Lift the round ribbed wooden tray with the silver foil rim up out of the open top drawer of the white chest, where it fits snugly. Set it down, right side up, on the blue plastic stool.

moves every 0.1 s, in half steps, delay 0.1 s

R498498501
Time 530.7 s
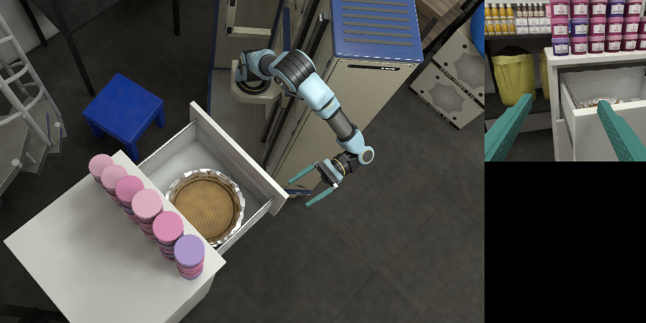C569 R577839349417507445446513583080e568786428

R487492506503502495500e485492505
R468482517506506487500e468480523
R450474527513510481500
R439472532515512476500
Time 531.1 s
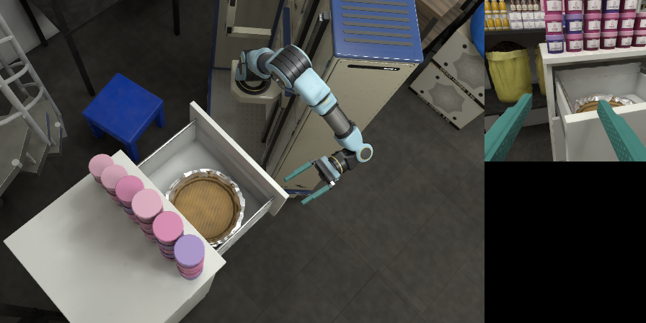C569 R572837351416515448450513585080e565784430

R434474536517512474500
R433476539518512471500
R433478545517512469500
R434478551515512468500
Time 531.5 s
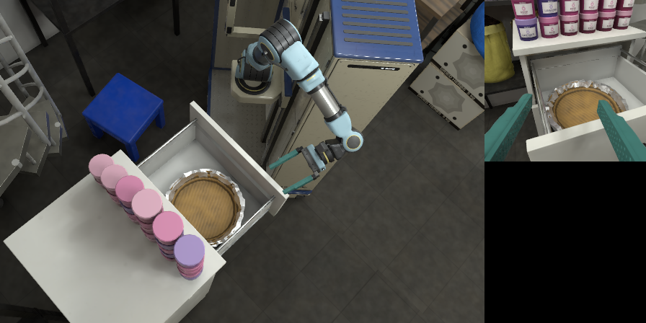C569 R558831359417538459460511591080e556776445

R438478560515510468500
R440478568515510468500
R441478576514510466500
R445478577512508465500
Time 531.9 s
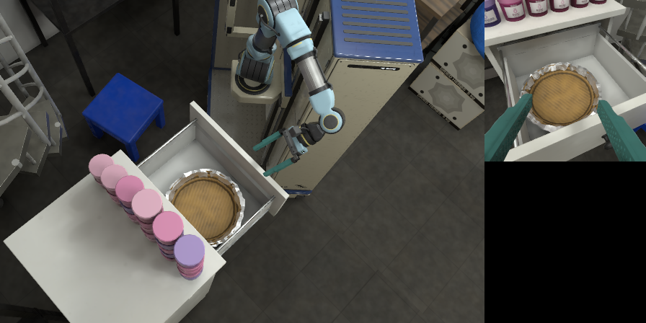C569 R545827372426561470470509595080e554769468

R446476579512508465500
R446476581512508467500
R453480574511506469500
R458480566510506472500
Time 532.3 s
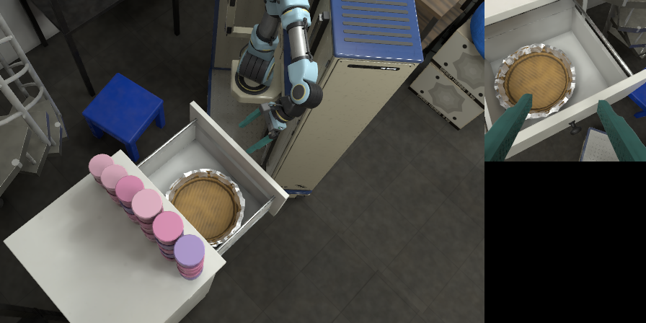C569 R533822389443580480477508597080e560768490

R471486545508504480500
hold
R497500505
R500500500500502500500
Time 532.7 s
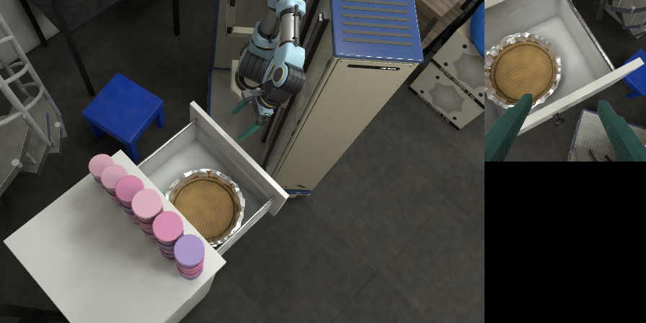C569 R528819397452587484480507598080e562769497

hold
R500500500500500500478
R490510495502500499500
R475528483503502497500
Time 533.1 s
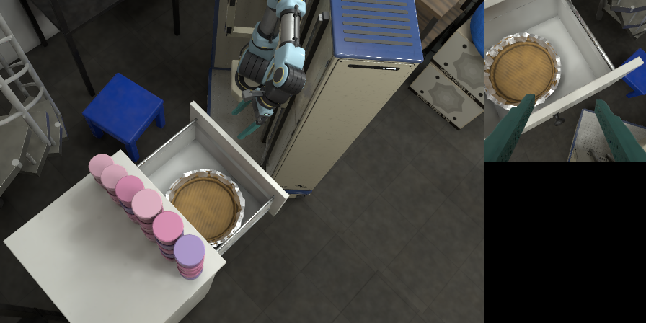C569 R528820397452587484480507598069e562769497

R461550471504502492500
R453564465505502490500
R448572462505502490500
R448576462503502491500
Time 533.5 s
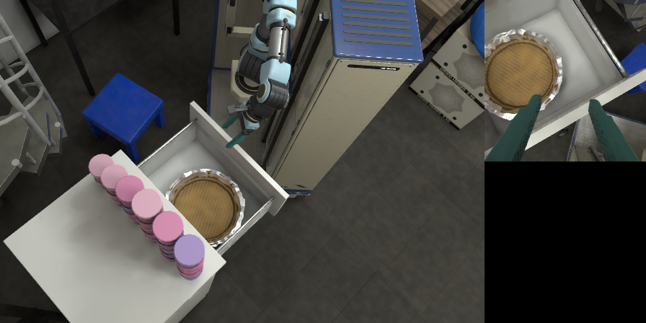C569 R519831390457590489482504598058e558768488

R449580466503502489500
R454586469503502489500
R457588472503502489500
R460588475502502487500
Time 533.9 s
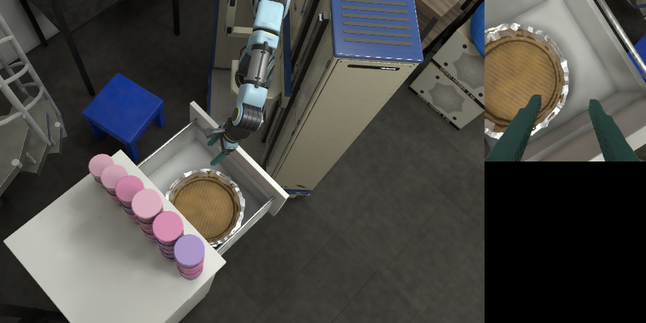C569 R509850383465593492485503599058e550768475

R465592482500500487500
R474592490498500488500
R486580496497500490500
R494568502498500492500
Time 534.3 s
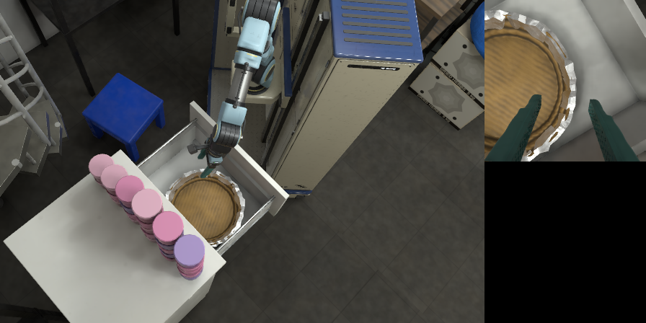C569 R502870379474596493486504599058e542770463

R497544505498500494500
hold
hold
hold
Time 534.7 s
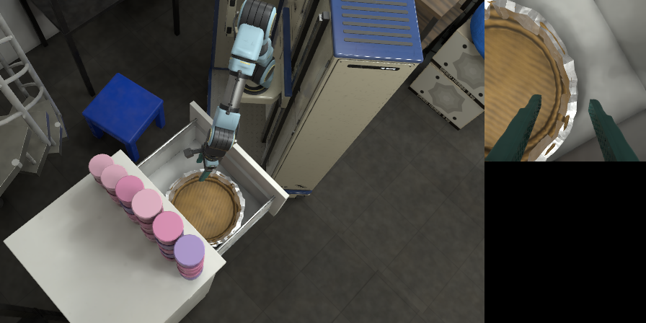C569 R501878380477597492486505599058e539771460

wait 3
R501498502
hold
hold
R500502500
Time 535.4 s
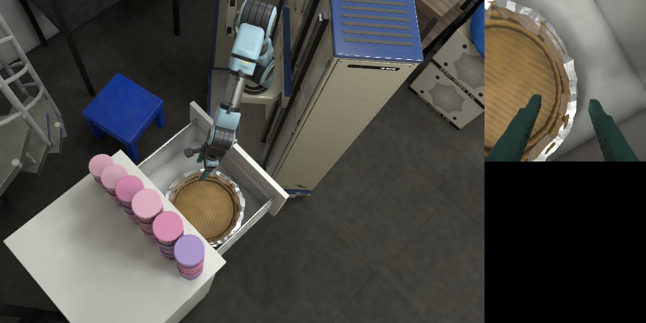C569 R501878380477597491486505599058e539771460

R497518505
R493536511500498500500
R490546508
R492548501
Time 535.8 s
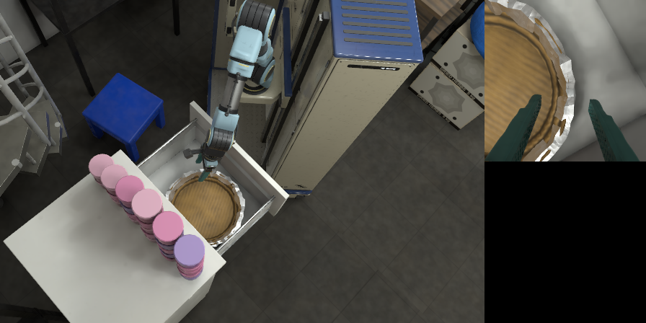C569 R500883381477597491485505599058e538772459

R495542497
R496532499
R496516501
R498504501
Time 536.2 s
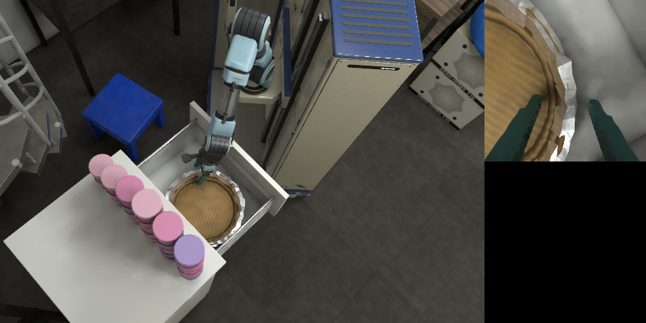C569 R499891380477597491485505599058e535774454

hold
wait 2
R500502500
R500506500
R498510501
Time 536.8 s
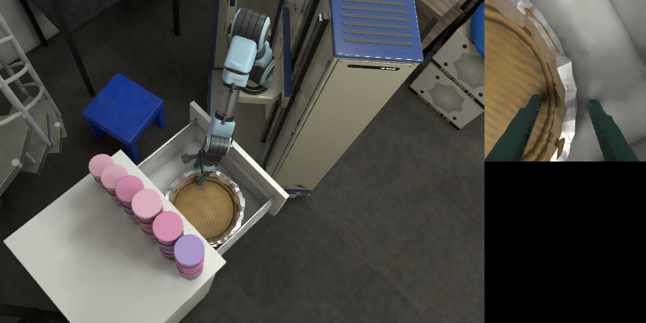C569 R499892380477597491485505599058e535774453

R498510501
R498508501
R499506503
R501498502
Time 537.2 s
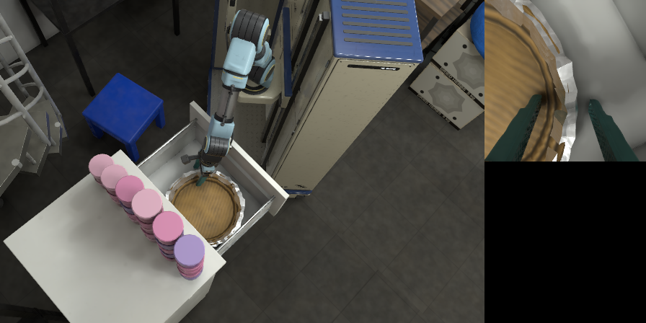C569 R499894380477597491485505599058e534774452

hold
hold
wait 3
R501500502500500500460
R501500502500500500460
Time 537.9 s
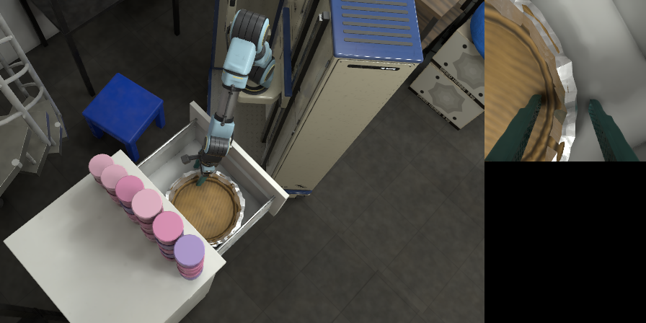C569 R499894380477597491485505599058e534774452

R501500502500500500460
R499500503500500500460
R499500504500500500462
hold
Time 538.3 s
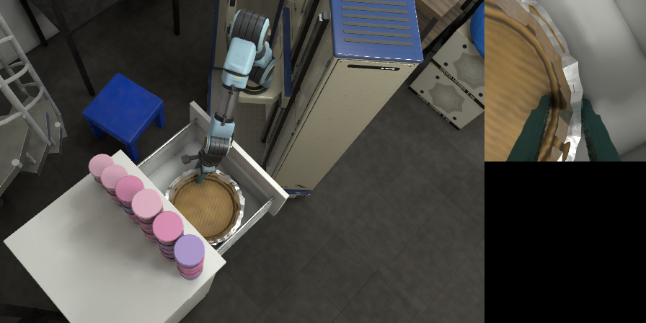C569 R499894380477597491485506599035e534774452

hold
hold
R499484503
R499468503
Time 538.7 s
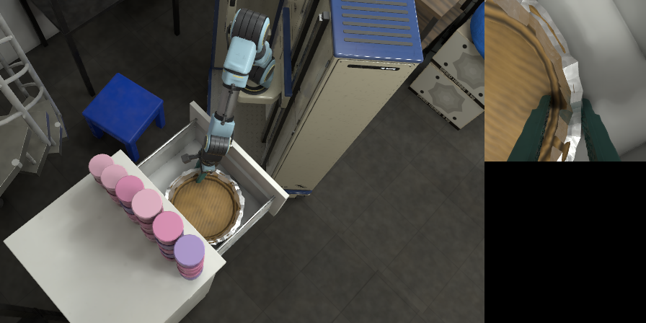C569 R499894380477597490484506599035e534774453

R501454502
R501446502
R499440503
R497438503
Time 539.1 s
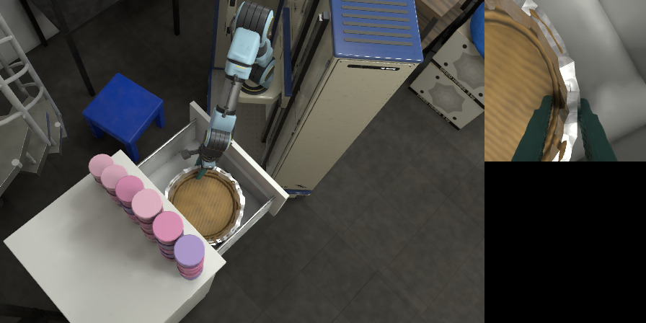C569 R499883380477597489484507599029e537772458

R497436503
R495434504
R493436504
R493438504
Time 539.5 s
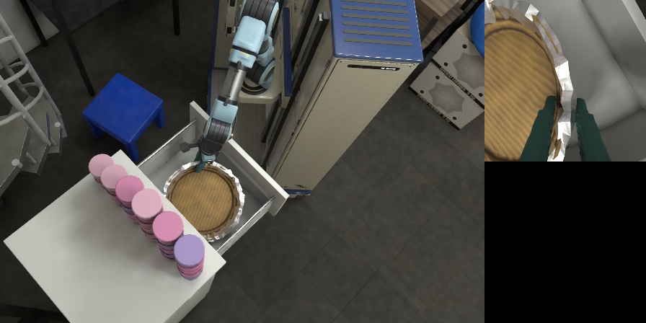C569 R498869381477597489484507599022e540770464

R492442502e497498516
R494452502e489498512
R494470502
R500486500
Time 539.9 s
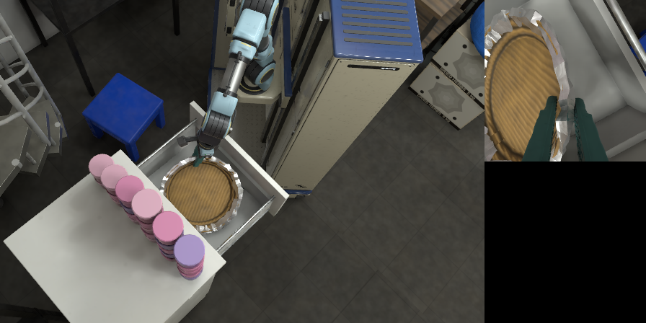C569 R497858381477597491485505599020e540770468

hold
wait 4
R500500500
hold
hold
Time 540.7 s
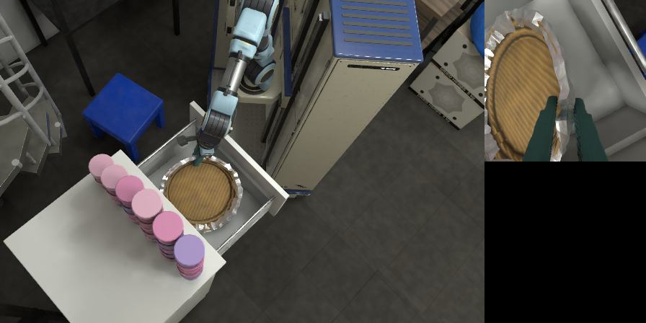C569 R497858381477597491485505599019e541769468

hold
R502484508501506504500
R507468515502510508500
R511454520503512510500
